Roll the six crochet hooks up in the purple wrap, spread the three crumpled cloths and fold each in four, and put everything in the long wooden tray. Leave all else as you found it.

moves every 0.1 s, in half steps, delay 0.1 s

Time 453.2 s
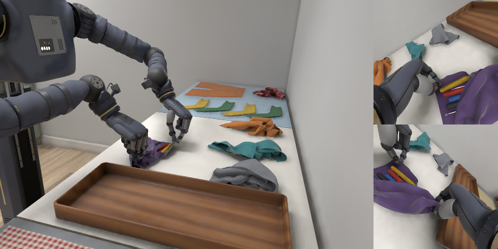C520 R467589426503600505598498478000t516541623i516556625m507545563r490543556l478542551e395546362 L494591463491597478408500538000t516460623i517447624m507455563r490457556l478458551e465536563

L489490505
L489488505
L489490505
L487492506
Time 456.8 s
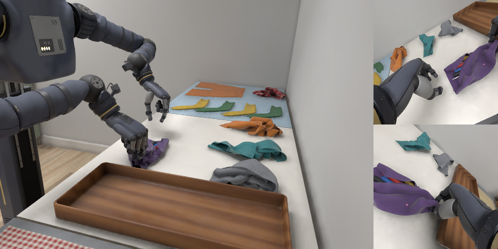C520 R467589426503600505598498478000t516541623i516556625m507545563r490543556l478542551e395546361 L475581486493597477405500532017t515476624i515431626m506456574r490460566l479461560e454528586

hold
hold
hold
hold
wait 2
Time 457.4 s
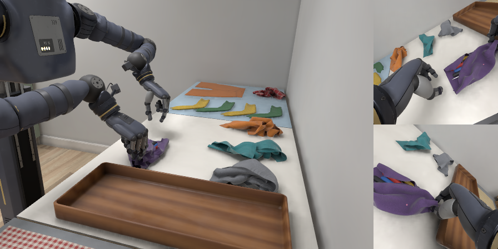C520 R467589426503600505598498478000t516541623i516556625m507545563r490543556l478542551e395546361 L475581485493597477405500532017t515476624i515431626m506456574r490460566l479461560e454528586

hold
hold
hold
hold
hold
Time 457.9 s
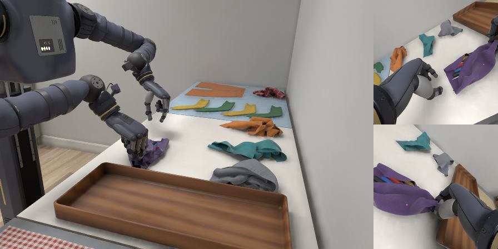C520 R467589426503600505598498478000t516541623i516556625m507545563r490543556l478542551e395546362 L475581485493597477405500532017t515476624i515431626m506456574r490460566l479461560e454528586

hold
hold
hold
hold
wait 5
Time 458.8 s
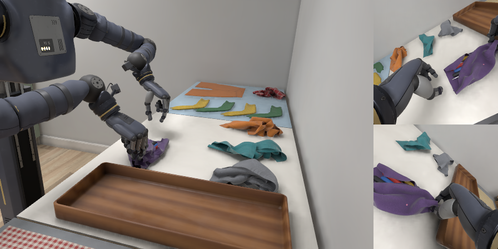C520 R467589426503600505598498478000t516541623i516556625m507545563r490543556l478542551e395546362 L475581485493597477405500532017t515476624i515431626m506456574r490460566l479461560e454528586

hold
hold
hold
hold
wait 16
